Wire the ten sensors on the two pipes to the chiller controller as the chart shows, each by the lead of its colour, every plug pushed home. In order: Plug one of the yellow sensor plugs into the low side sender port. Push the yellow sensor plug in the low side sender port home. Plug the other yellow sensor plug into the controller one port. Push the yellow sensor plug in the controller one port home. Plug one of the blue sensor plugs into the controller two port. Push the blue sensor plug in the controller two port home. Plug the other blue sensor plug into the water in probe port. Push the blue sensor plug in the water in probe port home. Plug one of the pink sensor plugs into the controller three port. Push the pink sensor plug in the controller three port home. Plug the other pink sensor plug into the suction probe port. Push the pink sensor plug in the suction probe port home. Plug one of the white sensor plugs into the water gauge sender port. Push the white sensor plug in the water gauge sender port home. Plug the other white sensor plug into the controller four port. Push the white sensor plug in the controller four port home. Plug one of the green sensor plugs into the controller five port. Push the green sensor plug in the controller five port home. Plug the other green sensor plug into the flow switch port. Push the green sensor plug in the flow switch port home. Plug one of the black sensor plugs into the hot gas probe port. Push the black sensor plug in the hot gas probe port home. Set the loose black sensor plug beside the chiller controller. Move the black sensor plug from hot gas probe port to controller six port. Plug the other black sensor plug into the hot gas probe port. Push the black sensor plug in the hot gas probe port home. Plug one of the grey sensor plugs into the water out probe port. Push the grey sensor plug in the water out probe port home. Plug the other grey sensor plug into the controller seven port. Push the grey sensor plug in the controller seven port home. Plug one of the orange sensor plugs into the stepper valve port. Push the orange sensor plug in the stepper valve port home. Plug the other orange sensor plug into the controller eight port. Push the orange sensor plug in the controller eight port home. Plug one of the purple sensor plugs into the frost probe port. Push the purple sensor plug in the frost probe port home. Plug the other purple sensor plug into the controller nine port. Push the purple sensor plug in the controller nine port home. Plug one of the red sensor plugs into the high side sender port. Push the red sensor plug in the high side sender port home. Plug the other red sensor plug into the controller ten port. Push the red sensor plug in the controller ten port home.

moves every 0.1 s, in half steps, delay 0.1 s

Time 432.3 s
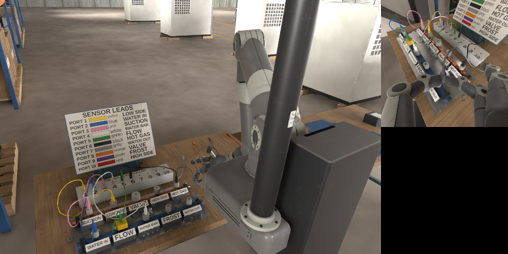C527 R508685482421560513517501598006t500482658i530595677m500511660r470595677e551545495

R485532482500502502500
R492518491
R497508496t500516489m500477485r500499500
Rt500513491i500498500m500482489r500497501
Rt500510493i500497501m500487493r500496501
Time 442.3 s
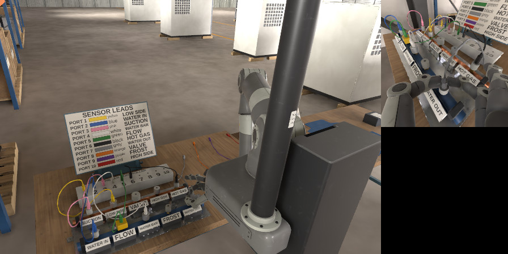C527 R501705479413546516518500598006t500484656i530598675m500513658r470597675e561582506

R502500500
R502500500
R502498500
hold
hold
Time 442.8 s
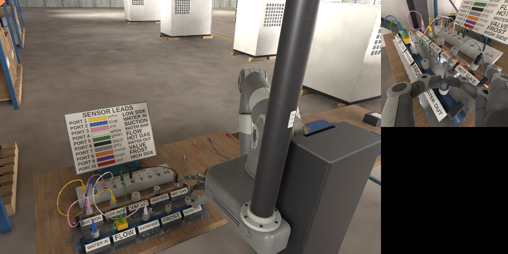C527 R501704480413546516518500598007t500484656i530595676m500513659r470595676e561581506

hold
Rt500507496m500487493
Rt500500499m500499500
Rt500498500m500501500
Rt500497500m500502500
Rt500497500m500503500
Rt500493500i500508496m500507500r500509496
Rt500494501i500519490m500508500r500519490
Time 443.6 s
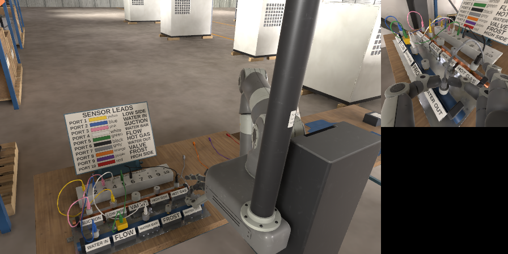C527 R501704479412545516518500598016t500479656i530596675m500518660r470596675e562582506

Ri500520488m500506500r500520489
Ri500518488m500502500r500517488
Ri500513490r500512490
R502496500i500509493r500509493
R506492499i500505496r500506495
